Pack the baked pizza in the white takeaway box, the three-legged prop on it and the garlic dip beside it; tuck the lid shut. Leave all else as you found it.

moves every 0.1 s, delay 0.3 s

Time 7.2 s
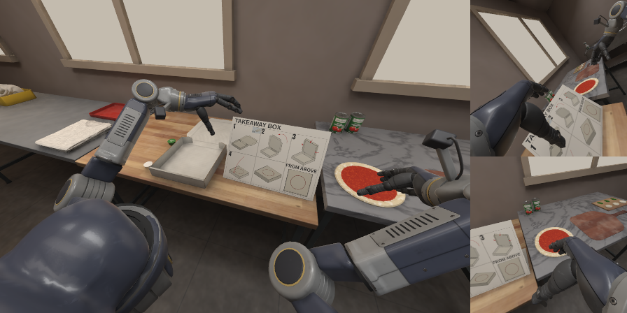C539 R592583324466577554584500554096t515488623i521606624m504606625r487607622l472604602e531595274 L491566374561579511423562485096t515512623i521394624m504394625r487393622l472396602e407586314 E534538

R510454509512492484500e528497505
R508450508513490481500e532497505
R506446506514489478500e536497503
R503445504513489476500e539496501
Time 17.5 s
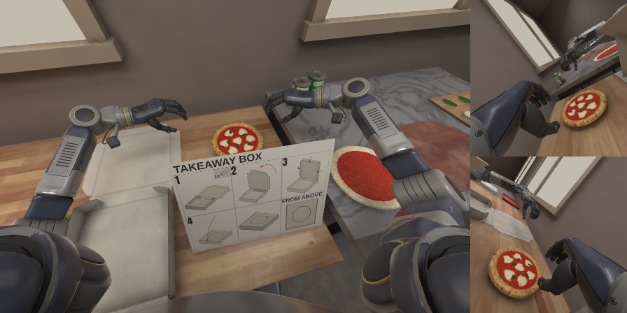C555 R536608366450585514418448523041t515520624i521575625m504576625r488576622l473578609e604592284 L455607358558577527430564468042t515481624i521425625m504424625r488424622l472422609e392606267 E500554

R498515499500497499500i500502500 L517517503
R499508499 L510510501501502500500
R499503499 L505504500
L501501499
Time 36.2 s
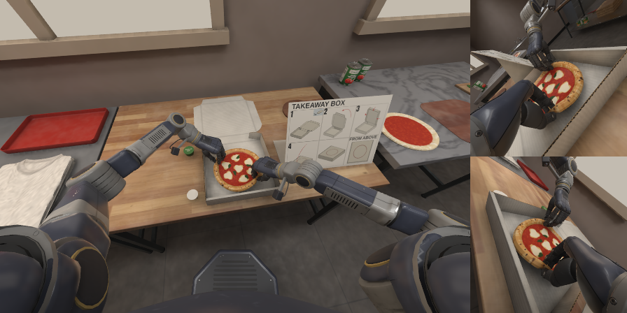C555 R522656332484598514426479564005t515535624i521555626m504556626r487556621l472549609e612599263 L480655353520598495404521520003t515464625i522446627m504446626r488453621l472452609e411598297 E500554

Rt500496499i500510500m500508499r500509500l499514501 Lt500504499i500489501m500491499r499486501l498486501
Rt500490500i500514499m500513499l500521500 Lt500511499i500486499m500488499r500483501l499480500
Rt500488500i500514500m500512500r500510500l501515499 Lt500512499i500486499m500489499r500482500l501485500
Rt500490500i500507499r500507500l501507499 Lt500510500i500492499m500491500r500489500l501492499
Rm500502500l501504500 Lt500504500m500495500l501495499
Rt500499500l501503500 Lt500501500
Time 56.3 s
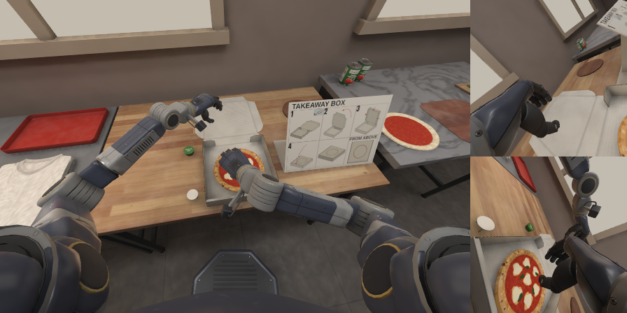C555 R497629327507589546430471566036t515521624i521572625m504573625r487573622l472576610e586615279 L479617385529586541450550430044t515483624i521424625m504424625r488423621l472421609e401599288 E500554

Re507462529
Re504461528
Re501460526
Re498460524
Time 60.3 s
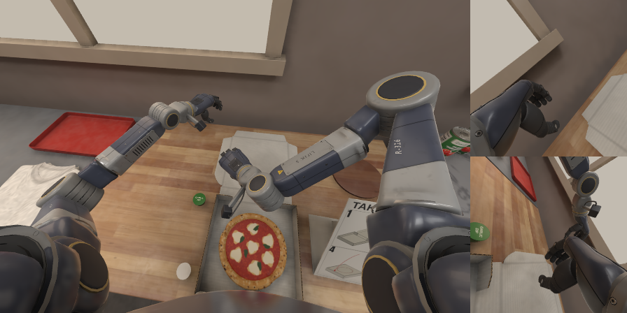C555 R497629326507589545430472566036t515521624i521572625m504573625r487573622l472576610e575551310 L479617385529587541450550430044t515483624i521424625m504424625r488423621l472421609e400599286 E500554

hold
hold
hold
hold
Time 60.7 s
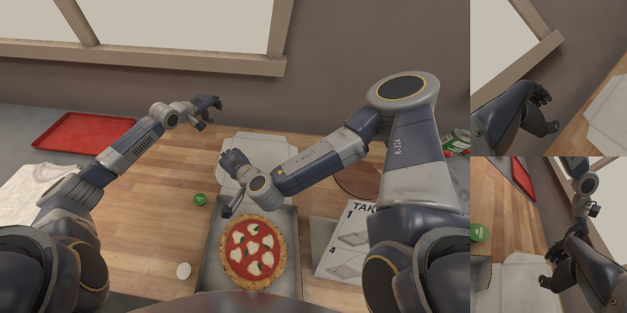C555 R497628327507589546430471566036t515521624i521572625m504573625r487573622l472576610e576552312 L479616386529586541450550430044t515483624i521424625m504424625r488423621l472421609e401599289 E500554

hold
hold
hold
R499500495 L501499498501502500500
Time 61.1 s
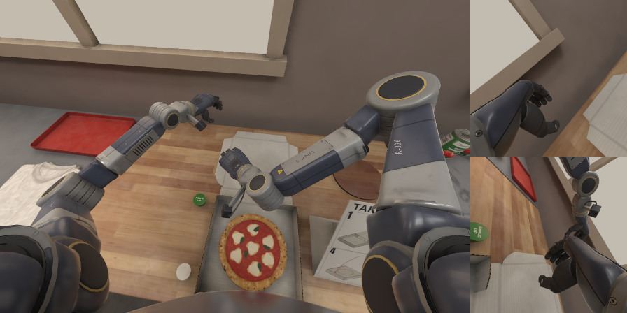C555 R497628326507589546430472566036t515521624i521572625m504573625r487573622l472576610e576552311 L479616385529586541450550430044t515483624i521424625m504424625r488423621l472421609e401599288 E500554

R497501489 L501499496502504500500
R493503481 L500500493503508501500
R489504474500498499500e481512507 L501500490504513501500
R487504468500496498500e473511507 L501500487505517501500
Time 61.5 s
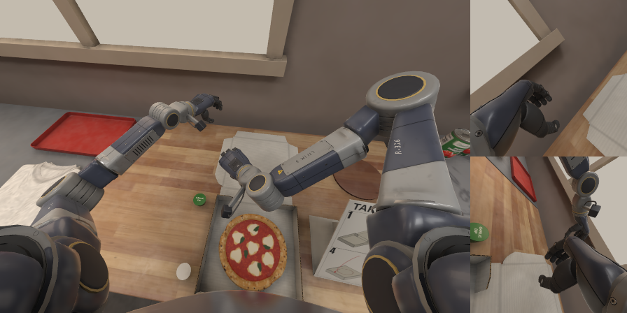C555 R496629325507589546430472566036t515521624i521572625m504573625r487573622l472576610e574553311 L479616385530586541448551431044t515483624i521424625m504424625r488423621l472421609e400598287 E500554

R486505465499494497500e471511506 L501500484507520501500
R486506463498492496500e471510505 L503500480508524500500
R486506463498489494500e472507504 L504502478509527501500
R486506463498485493500e473502502 L504508478509527501500
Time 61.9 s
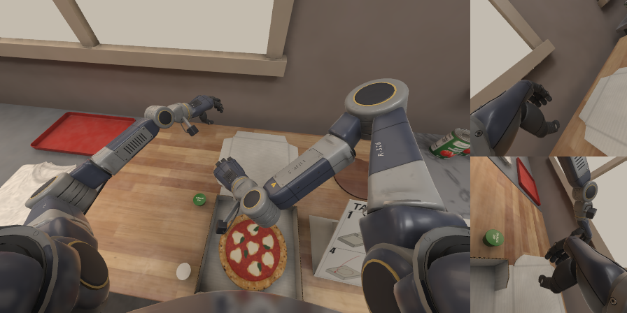C555 R491630314507589546427473563036t515521624i521572625m504573625r487573622l472576610e564558315 L480616381537584540435554447044t515483624i521424625m504424625r488423621l472421609e398599285 E500554

R486506464498483492500e476497501 L504516479509525501500e509506503
R487506465497481491500e477494500 L504525481508522501500e514509504
R487505466497481491500e479493499 L503531484506519501500e516511505
R489504471497483492500e481493498 L503533488504515501500e514507506
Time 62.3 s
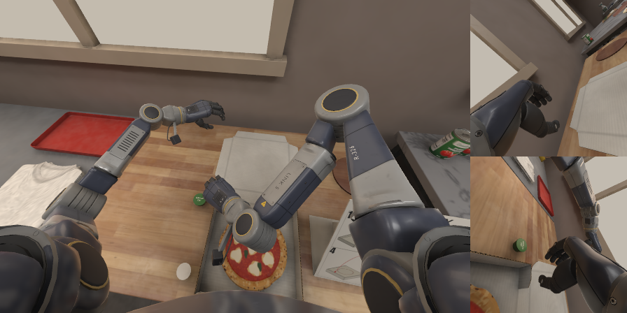C555 R484634296507589544413484546036t515521624i521572625m504573625r487573622l472576610e551560316 L482620371552579533420558487044t515483624i521424625m504424625r488423621l472421609e403605284 E500554

R491503476498486493500e485493498 L502530492503510501500e511504505
R493502483498490495500e489494498 L502522494502506501500
R496501489499494497500 L501514496501504500500
R499500494499497499500 L501506497
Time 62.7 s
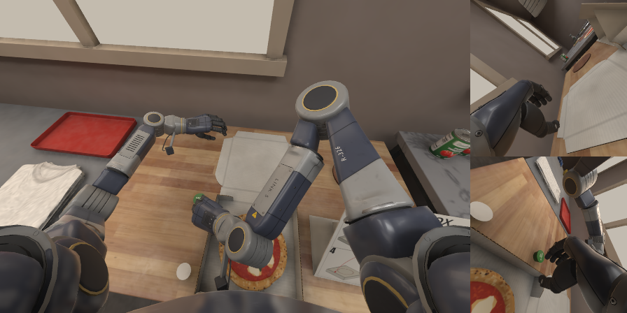C555 R479636285507590542403496525036t515521624i521572625m504573625r487573622l472576610e542557315 L482632366558577527419558509044t515483624i521424625m504424625r488423621l472421609e409609285 E500554

hold
hold
hold
hold
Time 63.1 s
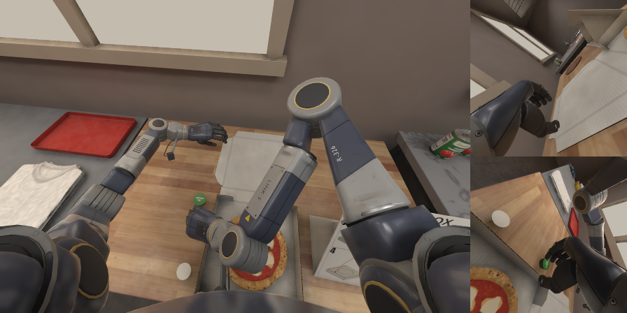C555 R478636281507591541401500516036t515521624i521572625m504573625r487573622l472576610e540556315 L483637364559577525420558513044t515483624i521424625m504424625r488423621l472421609e410610286 E500554

R501504501 L500503499
R501509503 L500508500
R501517507 L500515499500500501500
R502523510 L500521499
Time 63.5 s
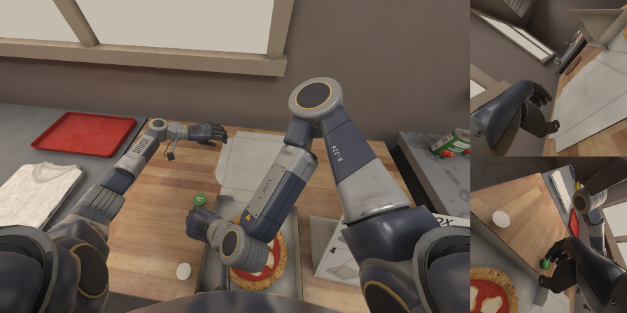C555 R478637281507591541401500516036t515521624i521572625m504573625r487573622l472576610e540557315 L483638364559577525419558513044t515483624i521424625m504424625r488423621l472421609e410610286 E500554

R503526512501499500500e507512501 L501525499e505502501
R503525511e505511500 L501524499e508502503
R502521509e505510500 L500520499e509502503
R502516506e505508500 L500516499
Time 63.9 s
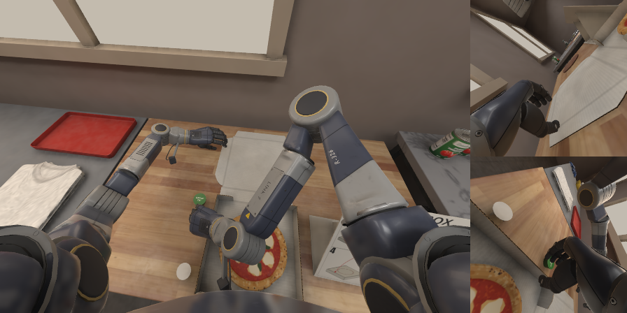C555 R478646286507591542401500516036t515521624i521572625m504573625r487573622l472576610e543562315 L482647364558577525419557513044t515483624i521424625m504424625r488423621l472421609e412611286 E500554

R502510503 L500510499
R501505502 L501505499
L501502499
hold
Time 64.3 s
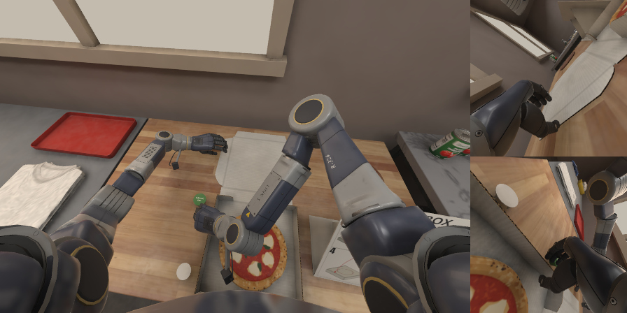C555 R479654289507590542401500516036t515521624i521572625m504573625r487573622l472576610e544566315 L482655364559577525419557513044t515483624i521424625m504424625r488423621l472421609e415612286 E500554

hold
Rt500504500i500497500m500496500r500495500l500497500
Rt500505500i500496500r500494500l500496500
Ri500496500m500496500r500494500l500496500
Rt500504500i500496500m500496500r500494500l500495500
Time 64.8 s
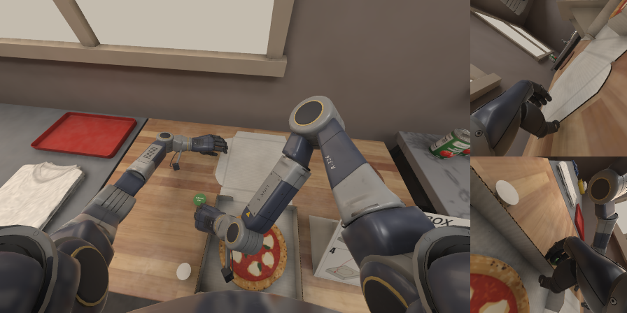C555 R479654289507590542401500516035t515522624i521571625m504572625r487572622l472575610e544566315 L482655365558577525419557513044t515483624i521424625m504424625r488423621l472421609e416613287 E500554

Rt500504500i500496500m500496500r500494500l500495500
Rt500504500i500496500m500496500r500494500l500494500
Rt500504500i500496500m500495500r500494500l500494500
Rt500504500i500496500m500495500r500494500l501494500
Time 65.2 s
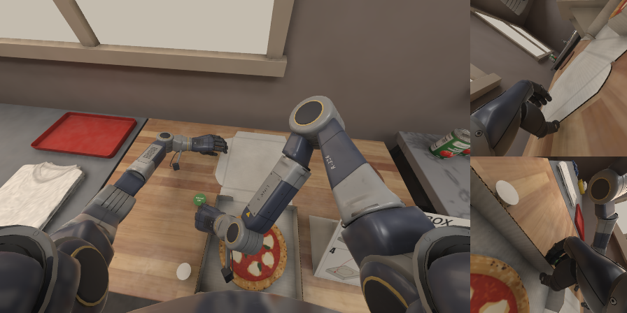C555 R479654289507590542401500516023t515528624i521566625m504566625r487563622l472568610e544566315 L482655365558577525419557513044t515483624i521424625m504424625r488423621l472421609e416613287 E500554

Rt500504500i500496500m500495500r500494500l501494500
Rt500504500i500496500m500495500r500494500l500494500
Rt500504500i500496500m500495500r500495499l500494500
Rt500504500i500496500m500495500r500499499l500494500
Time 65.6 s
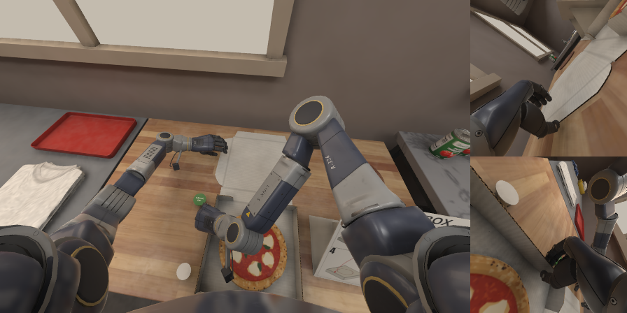C555 R479654289507590542401500516013t515532624i521561625m504560625r487556622l473561610e544566315 L482655365558577525419557513044t515483624i521424625m504424625r488423621l472421609e416613287 E500554

Rt500504500i500496500m500495500
R501500499t500505500i500495500m500495500
Rt499500500i500495500
Rt500505498i500498499m500498499l500497500
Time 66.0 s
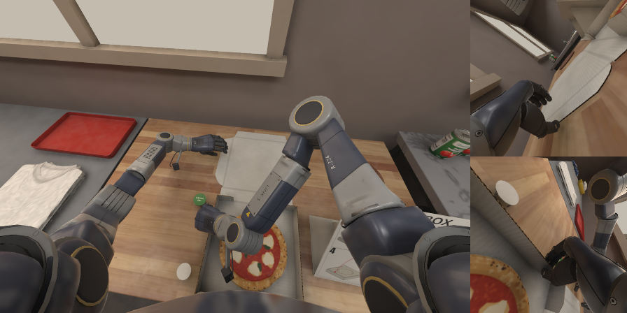C555 R479654289507590542401500516003t515537624i521556625m504554625r487553622l472553610e544566315 L482655365558577525419557513044t515483624i521424625m504424625r488423621l472421609e416613287 E500554

Rt502516494i500494497m500496497r501498499
Rt503526489i499490495m500493496r501497499
Rt503528487i499488494m501492495
Rm501491496
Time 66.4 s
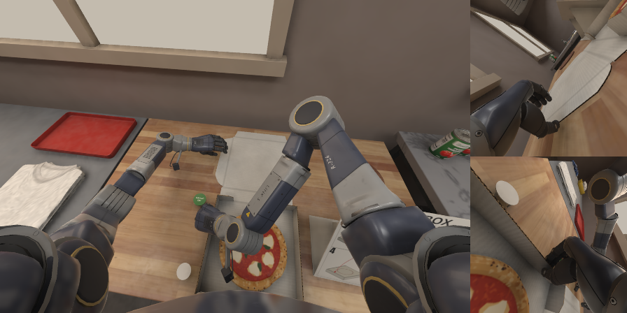C555 R479654289507590542401500516000t515538624i521553625m504552625r487553621l472551610e544566315 L482655365558577525419557513044t515483624i521424625m504424625r488423621l472421609e416613287 E500554

Rt503526488
Rr500496498
Rm501491495
hold
R501497499500501501500
R501495499500501502500
R503491498501500504500
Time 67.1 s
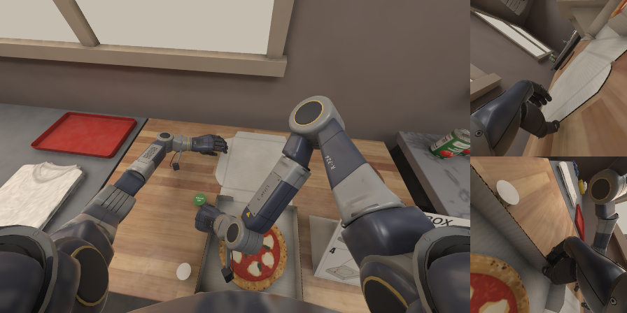C555 R479654289507590542401500515000t515540624i521552624m504552625r487553621l472550610e544566315 L482655365558577525419557513044t515483624i521424625m504424625r488423621l472421609e416613287 E500554

R504487498501500505500
R504485499501501506500 L502499498
R504485499501501506500e511494501 L503499498
R503489498500500504500e509493501 L506499498
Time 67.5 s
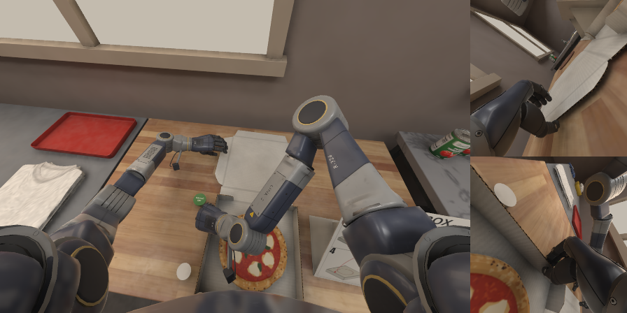C555 R479651289502590543401495515000t515540624i521552624m504552625r487553621l472550610e548566315 L482655365558577525419557513044t515483624i521424625m504424625r488423621l472421609e416613287 E500554

R502494499500500502500 L510499497
L514499497
L515500497
L512499497
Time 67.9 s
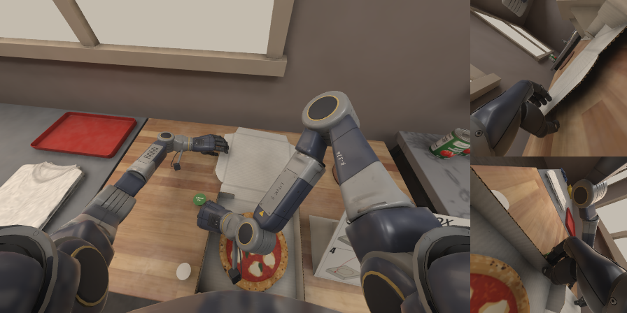C555 R480647289497590543402489515000t515540624i521552624m504552625r487553621l472550610e552564316 L485655364558577525419557513044t515483624i521424625m504424625r488423621l472421609e416613286 E500554

L508499497
L505499498
hold
hold
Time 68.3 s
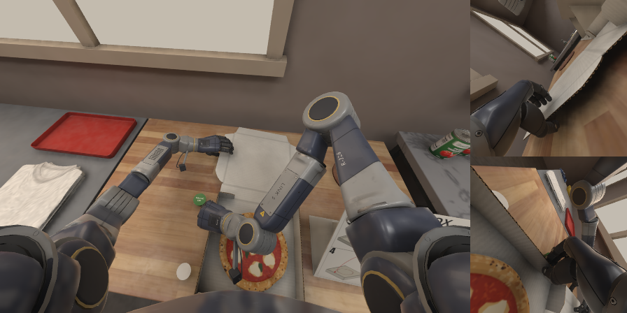C555 R480647289497590543402489515000t515540624i521552624m504552625r487553621l472550610e552564316 L489655363558577525419557513044t515483624i521424625m504424625r488423621l472421609e418614286 E500554

hold
L499499499t500497500i500503500m500504500r500503500l500503500
R500500498 Lt500495500i500504500m500505500r500505500l500505500
R500501499500500499500 Lt500495500i500504500m500505500
R500502499 L499500499500500499500t500495500i500504500m500505500r500505500l500505500
R500502499500501499500 Lt500496500i500504500m500505500r500505500l500505500
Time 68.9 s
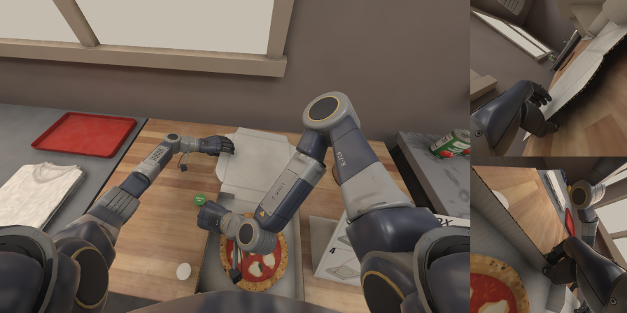C555 R480647289497590543402489516000t515540624i521552624m504552625r487553621l472550610e551565316 L490656363558577525419557513040t515481624i521425625m504426625r488424621l472423609e418614286 E500554

R500503499 L499500500500500499500t500496500i500504500m500505500r500505500l500505500
R499502499500500499500 L499499500t499500500i500504500m500505500r500505500l500505500
R499502499500500499500 L499499499500500499500i500504500m500505500r500505500l500505500
R499502499500500499500 L499499499i500504500m500505500r500505500l500505500
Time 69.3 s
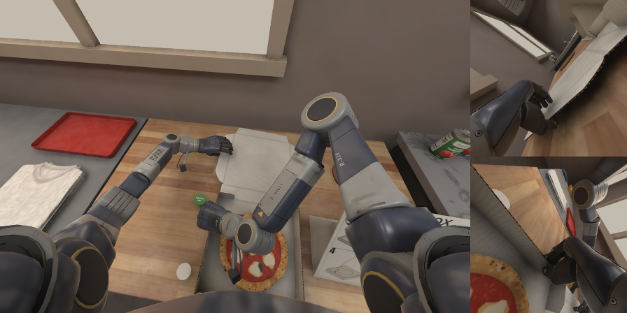C555 R480648289499590543402491516000t515540624i521552624m504552625r487553621l472550610e550565316 L489656363559577525420558513029t516476625i521431625m504433625r488431621l472429609e418614286 E500554

R500503499 Li500504500m500505500r500505500l500506500
R500503499500500499500t504526488i499489495m500490495 L499499499500500499500i500504500m500505500r500505500l500506500
R500502499 L499500499i500504500m500506500r500505500l501506500
R500502499500501499500 L499500499i500504500m500506500r500505500l501506500
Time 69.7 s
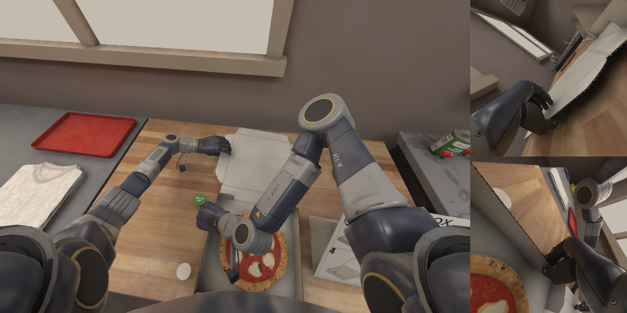C555 R479649289500590543401493515000t515540624i521552624m504552625r487553621l472550610e549565316 L489656364560576525420559513024t515477625i521436625m504439626r488437621l472436609e418614286 E500554

R500502499500501499500 L499499499500500499500i500504500m500506500r500505500l500506500
R500502499500500499500 L499499500i500505500m500501499r500505500
R500503499500500499500 Li500505500r500505500
R500504500500501499500 L500499499501500503500i500505500
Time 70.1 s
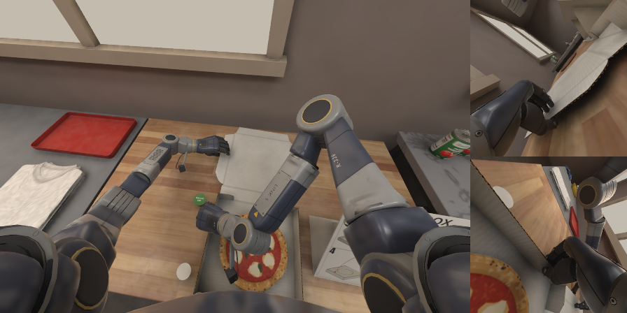C555 R479651289502590543401494516000t515540624i519552624m502552625r487553621l472550610e548566315 L488656364561575524421560513019t515477625i521441625m504446626r488444622l473444609e419614286 E500554

R499504499499501498500 L501499499501500506500t500494499i500501500r500503500l500502500
R499504499 L504499499502500512500t501483497i500505498m500503499
R499505499500500498500 L506498498503500516500t502473493i499511495m500506498e488492503
R500504499e494497500 L507498497503500518500t503468489i499517492m501508496
